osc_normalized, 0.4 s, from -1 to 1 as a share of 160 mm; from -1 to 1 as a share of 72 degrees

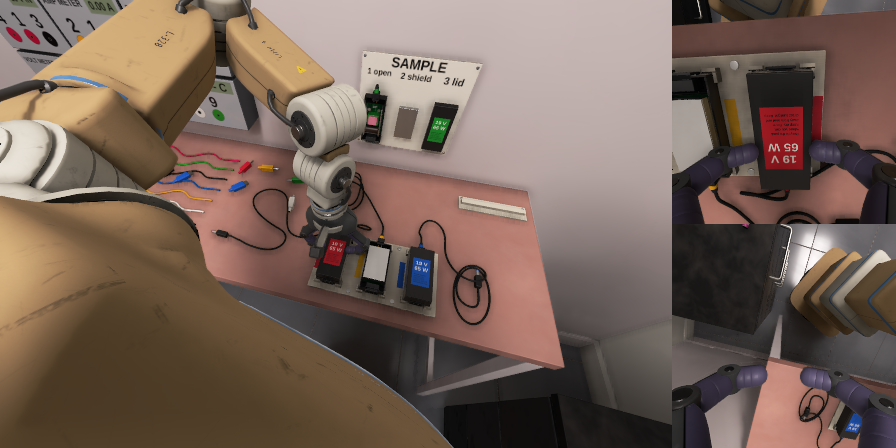R 290 -235 206, 0 0 -100, -64 77 0, 27, tips 0 -22 130, 0 21 130. L 284 243 33, 7 -3 -100, -45 89 -6, 42, tips 0 29 130, 0 -29 131. Base. Head 42 54. Camera 71 49 525, 43 39 -81, 67 -74 0

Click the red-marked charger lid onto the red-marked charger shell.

[-0.005, -0.006, 0.001, 0.000, 0.000, 0.000, 0.57, 0.000, 0.000, 0.000, 0.000, 0.000, 0.000, -0.005, -0.004, -0.095, 0.000, 0.000, 0.000, 0.54, 0.000, 0.000, 0.000, 0.000, 0.000, 0.000, 0.000, 0.000, 0.000, 0.000, 0.000]
